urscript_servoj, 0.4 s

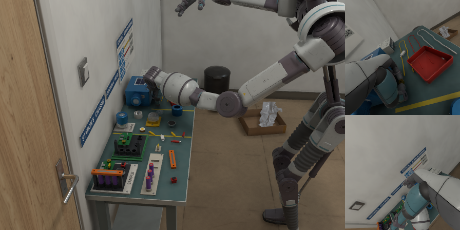R joints 105 36 -60 133 -126 100 -25, 603 25 1373, 46 73 -51, 70 -65 -30, 119, tips 21 -14 152, 30 130 154, 6 130 155. L joints 62 3 -40 61 56 -71 -51, 782 -129 798, 1 0 -100, -18 98 0, 3, tips 24 -41 133, 27 -73 134, 9 -54 82. Torso joints 517. Base. Camera 504 1614 1807, 10 -85 -52, -99 -11 -1
servoj([1.8294, 0.6306, -1.0398, 2.3225, -2.1962, 1.7518, -0.4344]) # right
rq_move(0) # right
set_thumb([0.021, -0.014, 0.152]) # right
set_index([0.030, 0.130, 0.154]) # right
set_middle([0.006, 0.130, 0.155]) # right
servoj([1.0850, 0.0478, -0.6952, 1.0579, 0.9817, -1.2370, -0.8877]) # left
rq_move(249) # left
set_thumb([0.024, -0.041, 0.133]) # left
set_index([0.027, -0.073, 0.134]) # left
set_middle([0.009, -0.054, 0.082]) # left
set_torso([0.517])
set_base([0.000, 0.000, 0.0000])

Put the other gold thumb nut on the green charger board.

servoj([1.8301, 0.6291, -1.0403, 2.3227, -2.1963, 1.7531, -0.4334]) # right
servoj([1.0702, 0.0821, -0.6865, 1.1695, 0.9502, -1.2699, -0.7769]) # left
rq_move(255) # left
set_thumb([0.024, -0.044, 0.132]) # left
set_index([0.028, -0.070, 0.133]) # left
set_middle([0.009, -0.056, 0.079]) # left
set_base([0.000, 0.000, 0.0001])
